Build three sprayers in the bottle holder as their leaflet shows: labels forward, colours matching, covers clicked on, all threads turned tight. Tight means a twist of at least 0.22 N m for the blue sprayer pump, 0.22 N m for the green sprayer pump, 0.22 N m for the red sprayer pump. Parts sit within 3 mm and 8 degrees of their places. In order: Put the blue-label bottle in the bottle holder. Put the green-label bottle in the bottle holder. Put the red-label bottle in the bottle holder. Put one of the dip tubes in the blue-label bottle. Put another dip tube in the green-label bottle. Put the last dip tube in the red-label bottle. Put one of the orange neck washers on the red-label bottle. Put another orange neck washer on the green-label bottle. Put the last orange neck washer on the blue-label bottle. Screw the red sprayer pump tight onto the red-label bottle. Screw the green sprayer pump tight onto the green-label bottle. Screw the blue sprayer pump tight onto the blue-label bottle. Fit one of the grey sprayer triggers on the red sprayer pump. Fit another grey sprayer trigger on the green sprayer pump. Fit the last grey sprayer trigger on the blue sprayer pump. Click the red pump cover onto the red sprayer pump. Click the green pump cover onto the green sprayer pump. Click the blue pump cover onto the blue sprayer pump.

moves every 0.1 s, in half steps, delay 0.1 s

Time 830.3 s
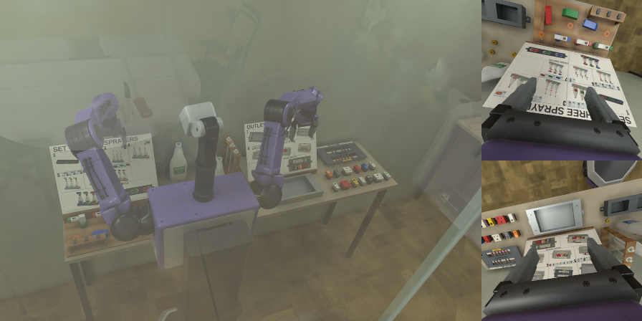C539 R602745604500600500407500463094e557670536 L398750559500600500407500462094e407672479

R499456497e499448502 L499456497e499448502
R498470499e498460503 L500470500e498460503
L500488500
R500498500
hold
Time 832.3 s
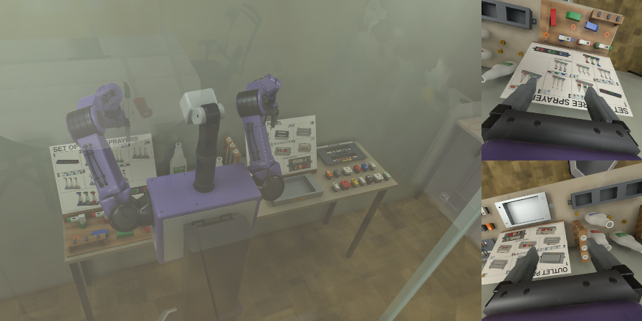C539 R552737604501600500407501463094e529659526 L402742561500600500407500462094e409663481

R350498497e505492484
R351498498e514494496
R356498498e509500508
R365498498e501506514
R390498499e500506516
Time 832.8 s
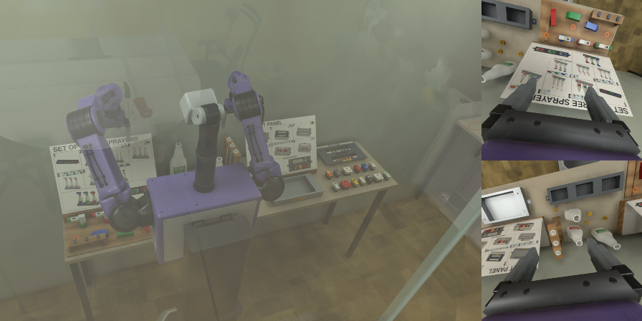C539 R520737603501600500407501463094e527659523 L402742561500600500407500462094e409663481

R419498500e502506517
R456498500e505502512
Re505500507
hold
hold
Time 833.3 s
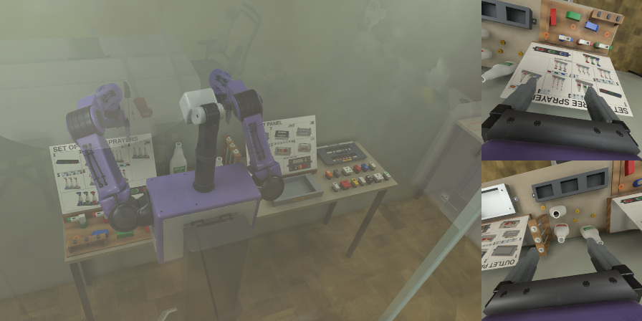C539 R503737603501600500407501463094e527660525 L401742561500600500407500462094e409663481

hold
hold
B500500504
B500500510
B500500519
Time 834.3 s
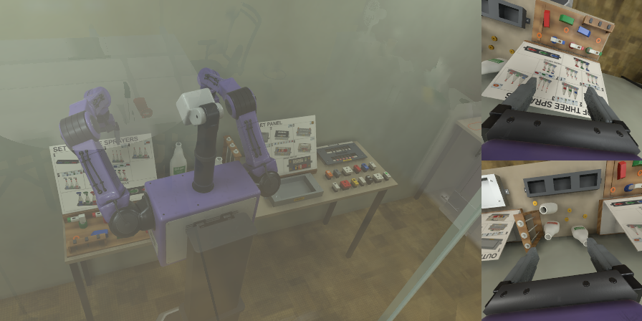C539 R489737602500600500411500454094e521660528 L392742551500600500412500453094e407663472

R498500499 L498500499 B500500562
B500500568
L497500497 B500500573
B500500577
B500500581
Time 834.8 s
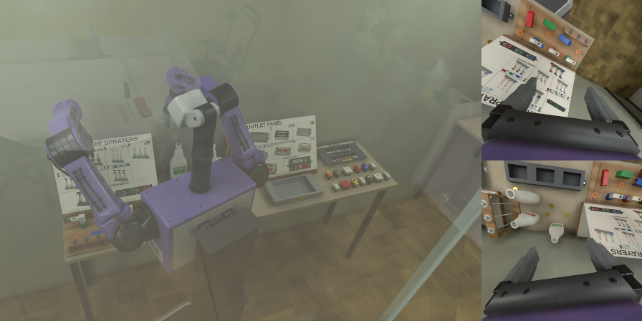C539 R457737596500600500424500435094e504660530 L373742524500600500424500435094e406663450

R500498497 B500500585
B500500588
B500500589
R499500498 B500500590
B500500591
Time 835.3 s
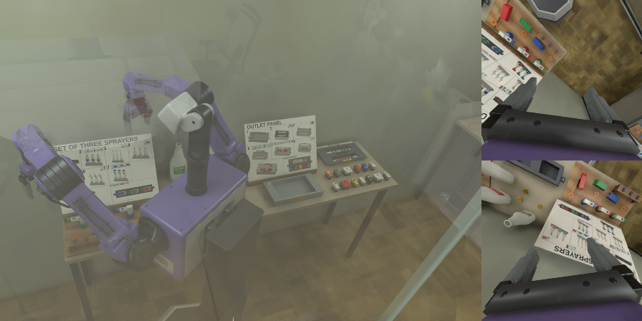C539 R418736576500600500446500416094e483660527 L359742482500600500446500416094e412663422

B500500591
B500500590
B500500588
B500500586
B500500582
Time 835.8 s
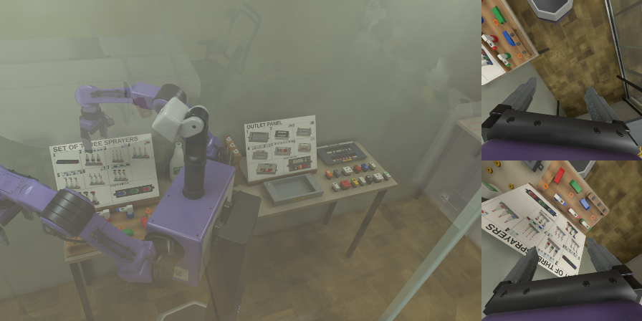C539 R385737543500600500475500403094e462660517 L359742436500600500475500403094e428663395

B500500579
B500500574
R502500502 B500500569
B500500563
B500500558
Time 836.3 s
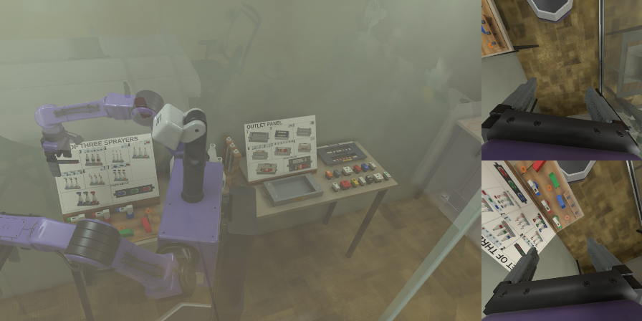C539 R366737508500600500502500400094e448660504 L369742398500600500502500400094e447663377

B500500551
B500500544
R501500504 L499498504 B500500536
B500500529
B500500521
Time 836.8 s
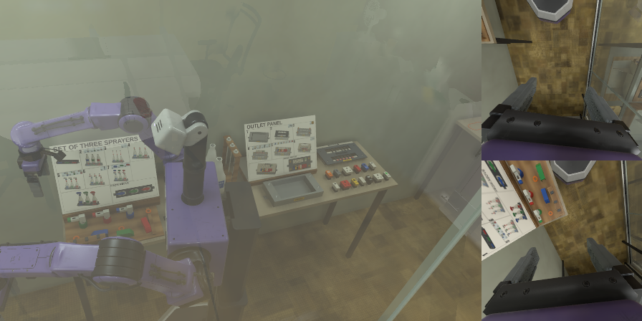C539 R360737484500600500519500402094e440660494 L382742376500600500519500402094e462663369

B500500513
R501500503 L499500504 B499500505
B491500501
B477500499
B461500499
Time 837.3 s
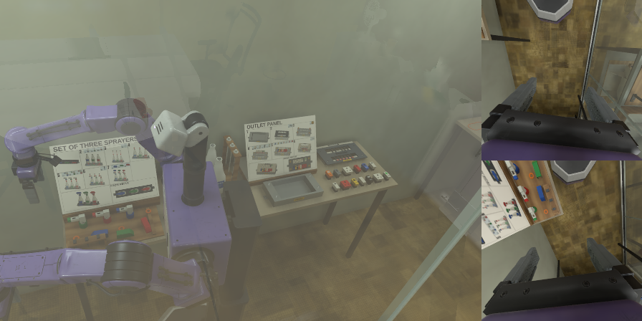C539 R359737479500600500523500403094e440660491 L385743372500600500524500403094e466663368

R514492503 B449500499
B440500500
B436500500
B438500500
B444500500
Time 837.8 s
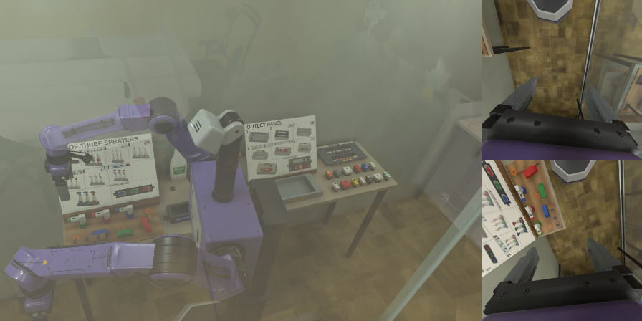C539 R385736485500600500523500403094e465660498 L411742378500600500523500403094e490663374

B454500500
B468500500
B484500499
B495500497
B500500491
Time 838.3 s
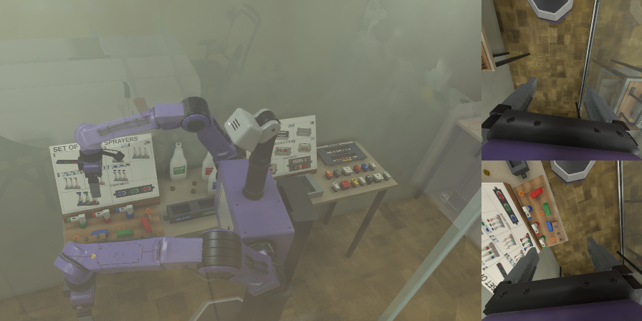C539 R406736490499600500523500403094e485660502 L431741383499600500523500403094e510663379

B501500483
B501500475
R506496507 B500500468
B500500460
B500500453
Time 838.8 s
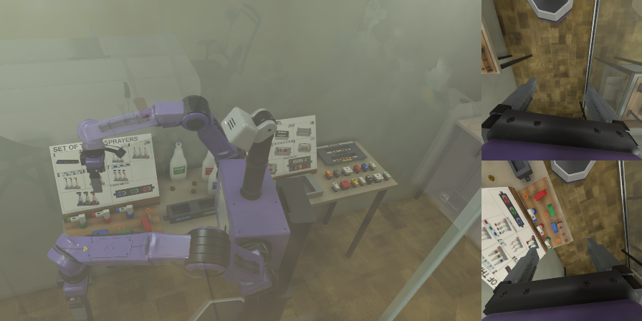C539 R406737499500600500517500401094e487660506 L425742390500600500517500401094e505663381

R498502501 L497502503 B500500446
L495502503 B500500440
B500500434
B500500429
B500500424
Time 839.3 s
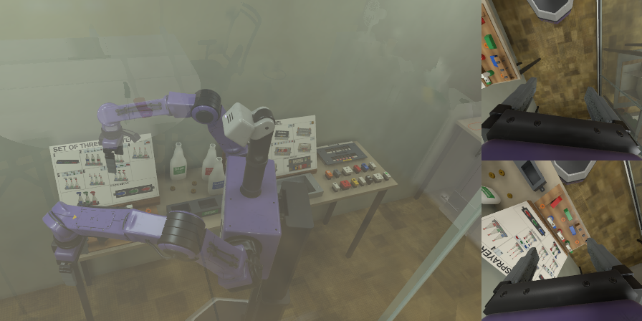C539 R414737526500600500498500400094e495659517 L412742416500600500498500400094e489663391

R502500502 B500500420
R500500502 B500500417
B500500414
B500500412
L502498502 B500500410
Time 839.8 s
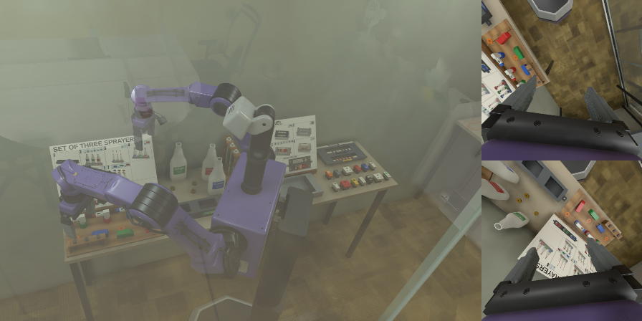C539 R436737561500600500470500405094e511659530 L403742456500600500470500405094e470663411

B500500409
B500500408
B500500409
L500500500 B500500410
B500500413
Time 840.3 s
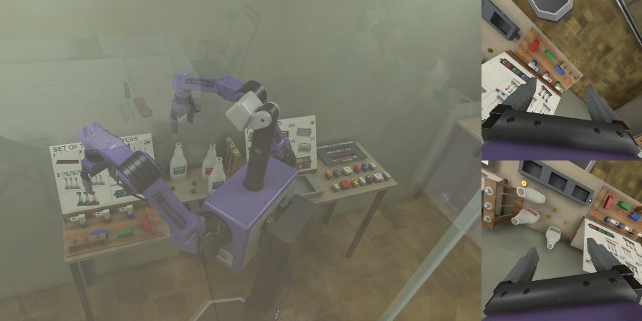C539 R471737592500600500442500419094e533659539 L407742502500600500442500419094e456663439

B500500415
B500500419
B500500422
B500500427
L500500497 B500500432
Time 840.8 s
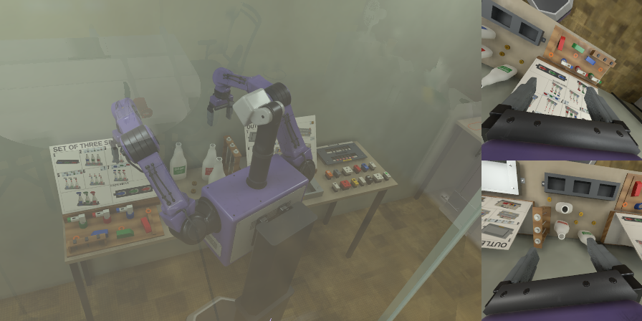C539 R510737609500600500421500439094e554659540 L423742542500600500421500439094e452663467

B500500438
B500500444
B500500451
B500500458
R497500498 B500500465
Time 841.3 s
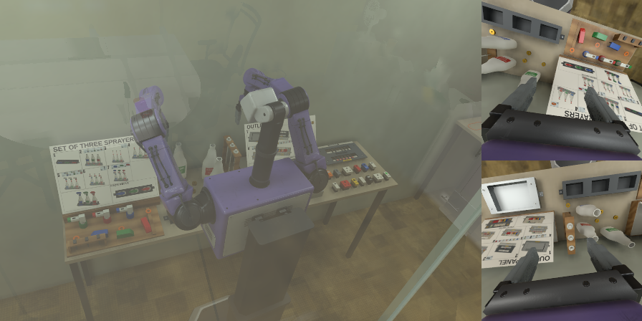C539 R541737614500600500410500457094e569659538 L441742567500600500410500457094e453663487

L497500498 B500500472
B500500480
R498498499 B500500488
R496498500 L497500496
hold
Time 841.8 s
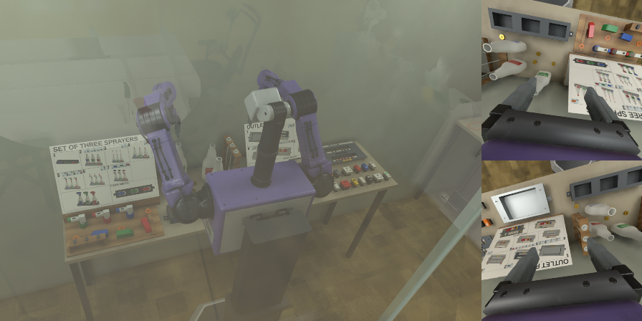C539 R554737614500600500406500466094e575659535 L450742576500600500406500465094e455663496

R498500499
hold
hold
hold
R486512492500500500460 L491512486
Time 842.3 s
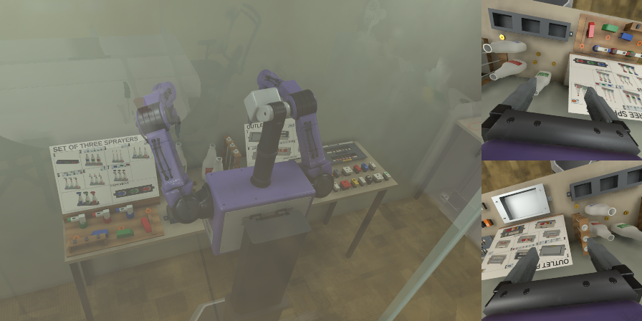C539 R553737614500600500406500466094e575660535 L450742576500600500406500466094e455663495

R467528485500500500460e495502502 L480526469
R440552473500498500474e496506507 L462550444
R420568462e495508513 L448566423500498500500
R404580456e488516518 L440580409
R397586452500498500500e482522525 L437584401500498500500
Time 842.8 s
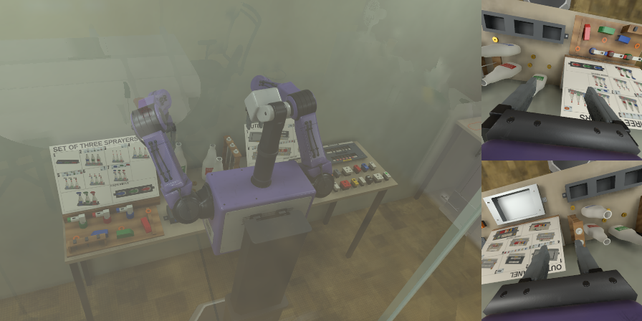C539 R545744610500600500406500465051e574660536 L445749568500600500406500465094e451662490

R393590450e479530532 L435588400
R392590452e474536536 L436588398500498500500
R396586454502498501500e468540535 L435588400
R404580456502496501500e468544535 L435588400
R424564464e475540530 L434588399497498501500
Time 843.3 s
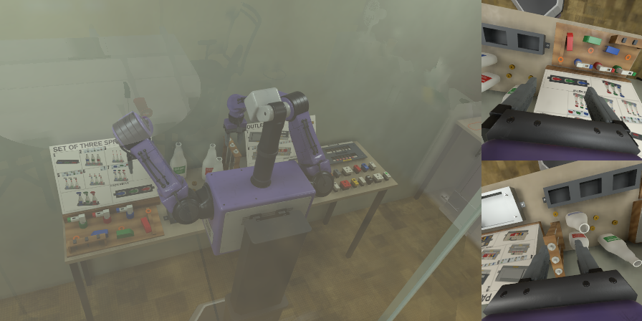C539 R522763600501600500407501464051e569667543 L431769546500600501407500464094e441664478

R446546474e486532526 L436588398
R471524487 L439584402
R489510494499500502500 L444578409500498500500
L455562426
L467544446
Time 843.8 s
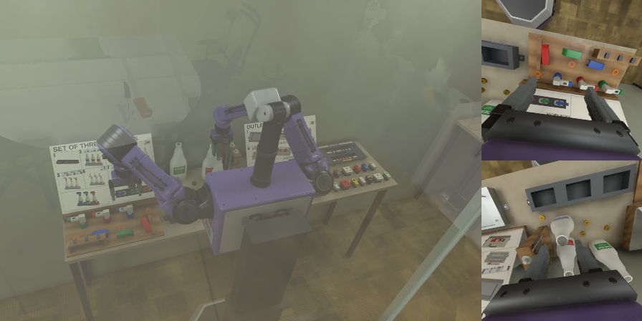C539 R511773594501600500407501463051e565673548 L417788525500600500407500463094e433671470

L481524472
hold
hold
hold
hold
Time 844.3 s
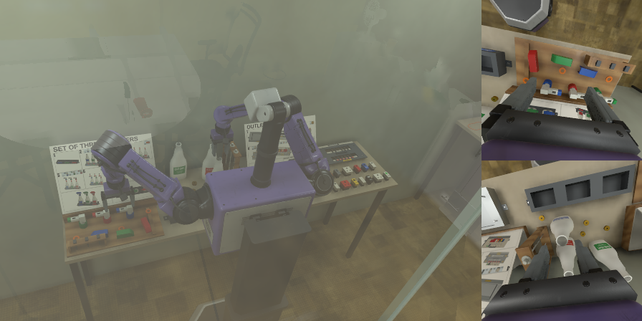C539 R511773594500600500407500463051e565674548 L412794518501600500407501463094e430673468

hold
L501500498
R499510497
R500526496
R499542493
R501550494
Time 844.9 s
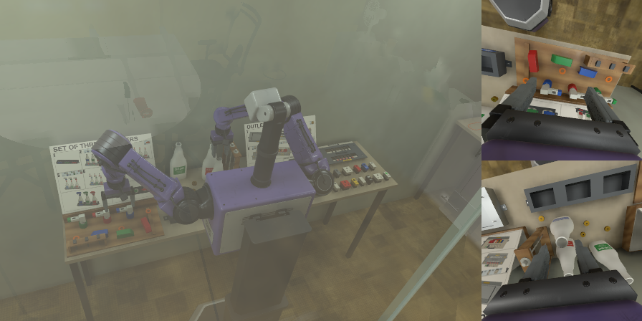C539 R511775594500600500407500463051e565674548 L413794517500600500407500463094e430673468

R500550496e496522520
R501546498e501524523
R500536500
hold
R500506500
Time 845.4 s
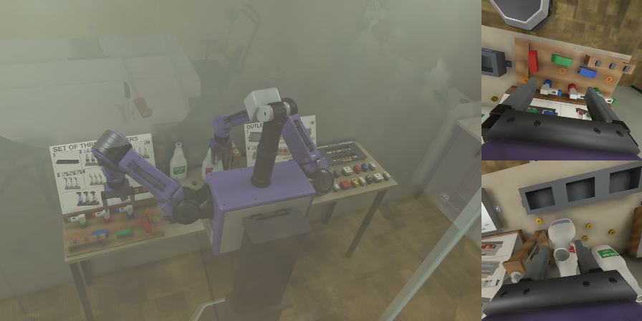C539 R511785593500600500407500463051e564679552 L413794518500600500407500463094e430673468

hold
R501500498500500500460
R500500500500500500460
R500500500500500500470
hold
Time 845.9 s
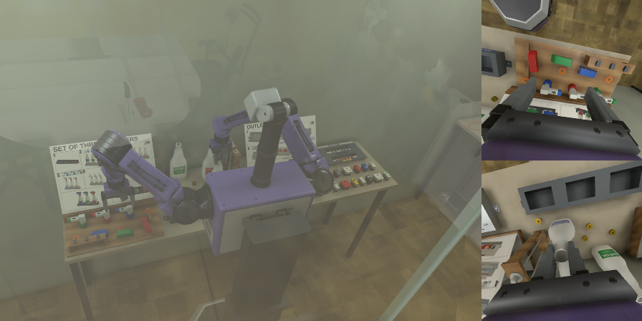C539 R511786593500600500407500463025e563679552 L412794517500600500407500463094e430673468

hold
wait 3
Re513502514
Re532510533
Re552520551
Re560530557
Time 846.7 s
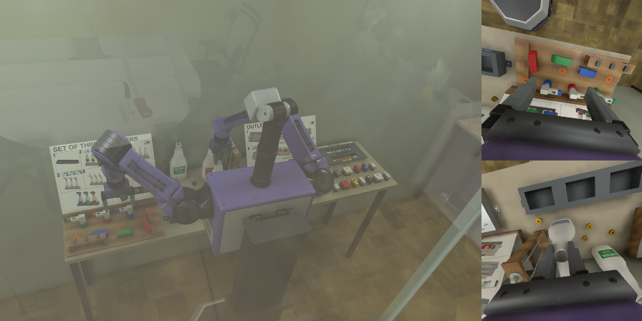C539 R511786593500600500407500463025e565680554 L412794517500600500407500463094e430673468

Re564538559
Re564548559
Re560558557
Re559564552
Re554572547
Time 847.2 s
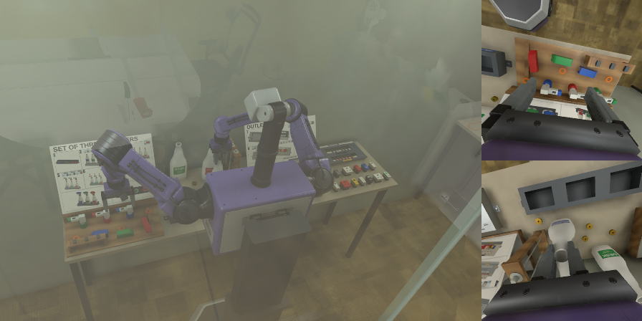C539 R511786593500600500407500463025e578688567 L413794517500600500407500463094e430673468

R500496500e549572540
R498478499e535544523
R491456491e518506505
R466438462e486474488
R437434426e458464477
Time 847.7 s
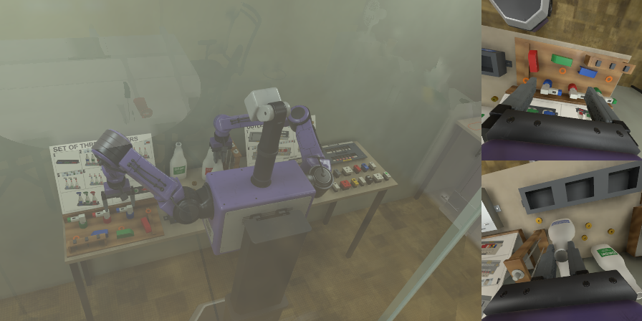C539 R511783593500600500407500463025e587700574 L413794518500600500407500463094e430673468

R414446398
R400462386 L498500499
R397480382e408484456
R397490379e405496452
R400496381e407512453
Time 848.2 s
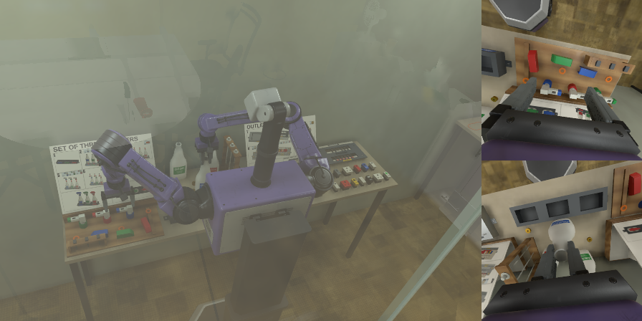C539 R493772573501600500407501463025e573693567 L412794517500600500407500463094e430673468

R405496388e411518450
R422498409e429518455
R443498433
R470500463
hold
